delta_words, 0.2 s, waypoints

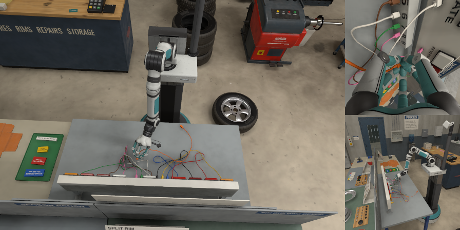R -168 1385 579, -36 62 -69, -75 -63 -17, 4, tips 0 -16 145, 7 -7 140, 5 3 139, -4 8 141, -14 3 143. Base. Camera 2393, 3 84 54, 100 -4 0

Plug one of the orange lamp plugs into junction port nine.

R left 26 down 23 near 30 ccw 8 open 5t500523485i479512482m486485484r512480481l532494479
